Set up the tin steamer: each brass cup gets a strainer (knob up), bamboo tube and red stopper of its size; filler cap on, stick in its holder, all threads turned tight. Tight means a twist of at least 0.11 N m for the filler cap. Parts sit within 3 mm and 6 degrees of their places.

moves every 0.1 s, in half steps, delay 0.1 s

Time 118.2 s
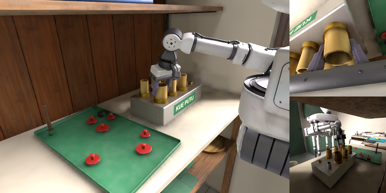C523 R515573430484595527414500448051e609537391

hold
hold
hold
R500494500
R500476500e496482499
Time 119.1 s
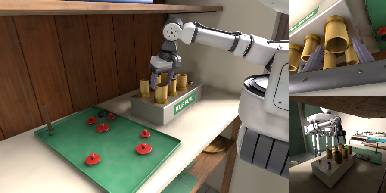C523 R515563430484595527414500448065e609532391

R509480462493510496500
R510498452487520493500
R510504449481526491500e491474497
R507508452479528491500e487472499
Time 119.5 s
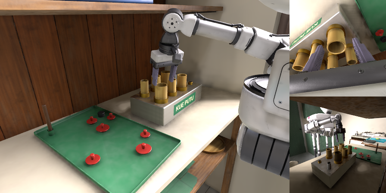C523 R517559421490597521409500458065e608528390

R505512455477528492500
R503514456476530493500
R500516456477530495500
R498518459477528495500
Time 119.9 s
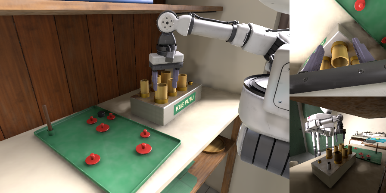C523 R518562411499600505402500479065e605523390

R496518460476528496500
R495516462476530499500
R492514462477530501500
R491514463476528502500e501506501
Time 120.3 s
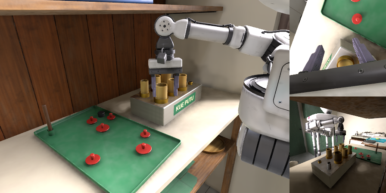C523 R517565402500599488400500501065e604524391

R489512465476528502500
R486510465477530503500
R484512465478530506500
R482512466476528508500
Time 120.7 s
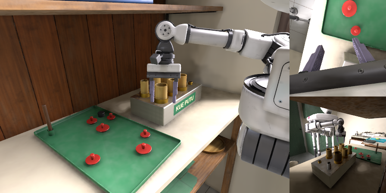C523 R514568394493596472403500523065e605526391

R481512468476528508500
R478512468479528508500
R477514467479530510500
R475516468480530512500e524526490
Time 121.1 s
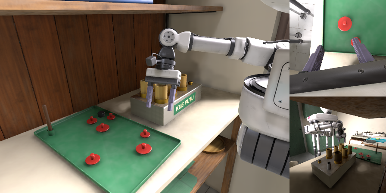C523 R510571387481589459410500543065e608531391

R472516468479528513500e525526488
R468518467481528515500e521530490
R465520467482530513500e522540491
R464524468483528515500e520540491
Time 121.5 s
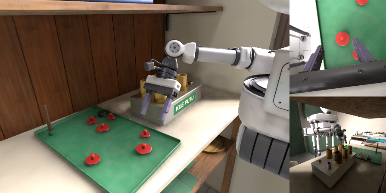C523 R503574380462579452422500562065e613537389

R464528471485526516500e518538490
R471530478489520512500e513532493
R478528485493512507500e508522497
R488518492
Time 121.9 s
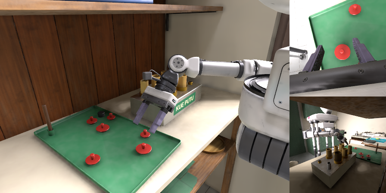C523 R496580374447570452433500574065e616545387

hold
hold
R501500501
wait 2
R501538501500500500467
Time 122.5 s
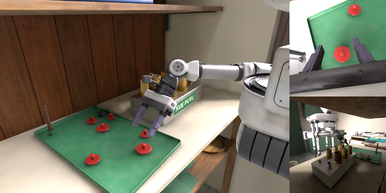C523 R495582374446570453434500575065e616547387

R500574503
R500578500
R500562500
R501534501
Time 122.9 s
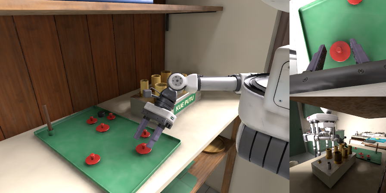C523 R495596374446569452434500575047e616553387

hold
R500500500
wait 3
R500500500500500500468
hold
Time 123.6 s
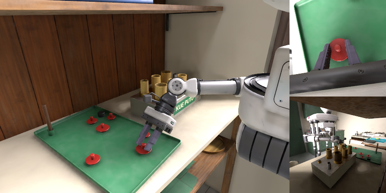C523 R496598374446570453434500575032e616555387

hold
hold
hold
hold
hold
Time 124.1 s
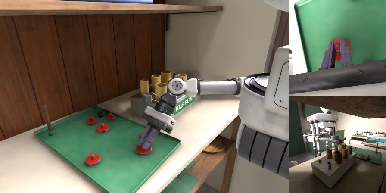C523 R496598374446570453434500575012e616555387

hold
R501488501
R503468506e504480498
R506446517500502500500e504472498
R511428532500504500500
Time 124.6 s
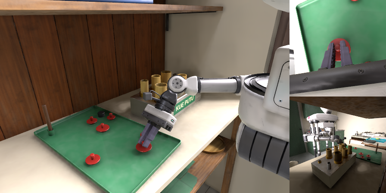C523 R496595375446570453434500575012e617553387

R514420546500508500500
R515418556500514500500e512462487
R517420563499518501500e511462486
R520424569499520501500
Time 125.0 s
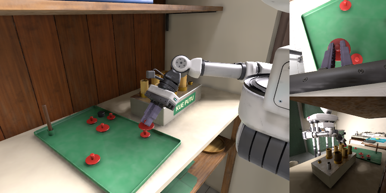C523 R499578384443570456439500579012e619546385

R523430574500522500500
R523436580500526500500
R523444586500530500500
R525452590500532500500e505464486
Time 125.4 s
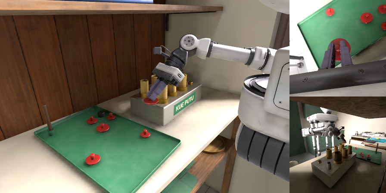C523 R504563400436569466453500589012e621539382

R528462593500534500500
R529472594500536500500
R528482596503536500500
R528486596503536500500e500476492
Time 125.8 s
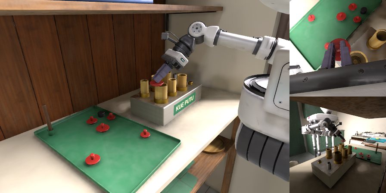C523 R510554420430569483477501597012e622533379

R529488597500536500500e496476496
R530486598500536500500e492476500
R531488601500534500500e487478505
R532490603503534500500
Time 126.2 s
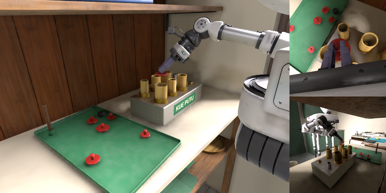C523 R516551442428570502504501600012e622528378

R532496600503532500500
R532504594500528500500
R524516576500520500500
R515524548500512500500
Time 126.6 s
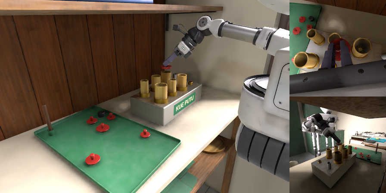C523 R523550463431570519527501596012e618526381

R508522524501506499500
hold
hold
hold
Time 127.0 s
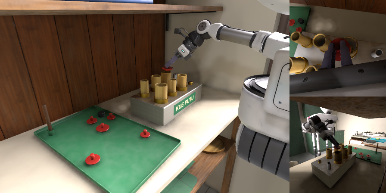C523 R525554470432570523532500595012e616528383

hold
R498502517e489498509
R495504534e478504520
R494504533e479506519
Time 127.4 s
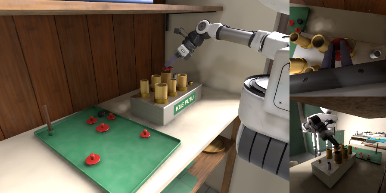C523 R525554473432570523532500595012e615528384

R498506523e486504512
R500512511
R500520503
R497524500
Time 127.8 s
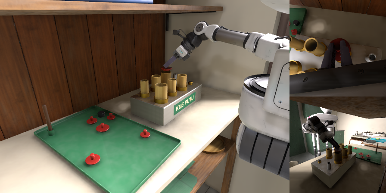C523 R525557477432570523532500595012e612529387

R500524500
R500524500
R500522500
hold
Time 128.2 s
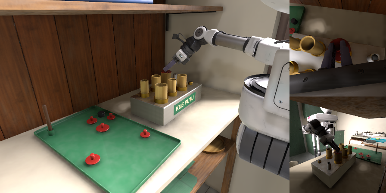C523 R524561477432569523532500595012e613532388

R501514501499500499500
R501508501
R500504500
hold
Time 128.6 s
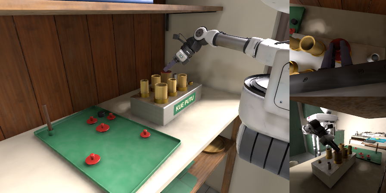C523 R525561477432569523532500595012e613533387

hold
R500500500500500500500
hold
hold
hold
R500500500500500500520
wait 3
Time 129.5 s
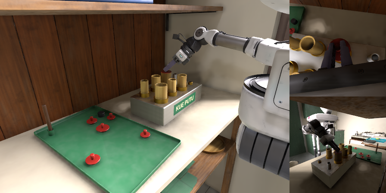C523 R525561477432569523532500595013e613532387

hold
hold
R500492500
R500474500
